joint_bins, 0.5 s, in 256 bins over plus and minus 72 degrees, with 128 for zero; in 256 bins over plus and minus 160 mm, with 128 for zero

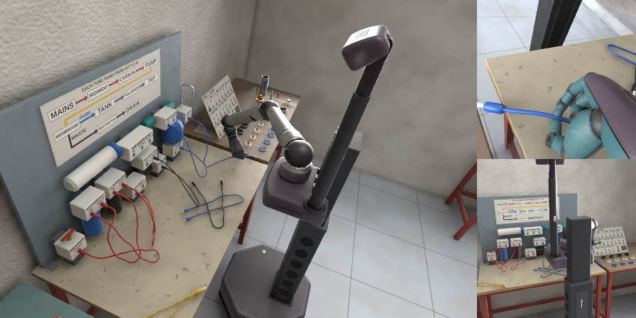R joints 54 90 30 45 142 -92 30, 387 -365 26, -23 -18 -96, -63 78 0, 0, tips 18 36 106, 19 53 108, 7 45 63, -10 42 56, -22 42 51. Torso joints 779. Base. Camera 44 1063 1161, 19 -76 -62, -93 -35 14

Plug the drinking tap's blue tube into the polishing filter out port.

120 128 130 141 125 137 136 0 128 128 128 128 128 128 128 128 129 128 129 129 128 128 129 128 128 128 128
